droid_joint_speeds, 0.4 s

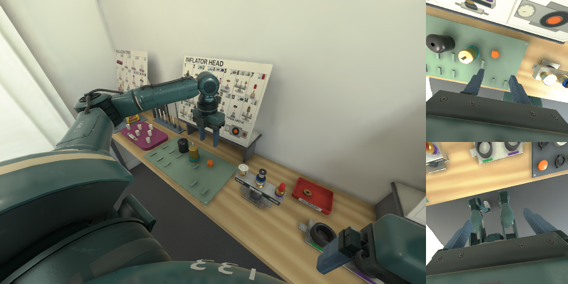R joints 99 33 -70 137 114 -101 108, 243 -99 216, 0 0 -100, 0 -100 0, 110. L joints 90 66 -81 104 93 -99 38, 440 336 155, 0 -1 -100, -1 -100 1, 55. Torso joints 302. Base. Camera 98 53 479, 63 49 -60, 61 -79 0

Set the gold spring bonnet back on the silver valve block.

[0.00, 0.00, 0.00, 0.00, 0.00, 0.00, 0.00, 0.00, -0.14, 0.28, 0.02, -0.29, -0.10, 0.11, -0.58, 0.50, 0.000, 0.000, 0.000, 0.000]
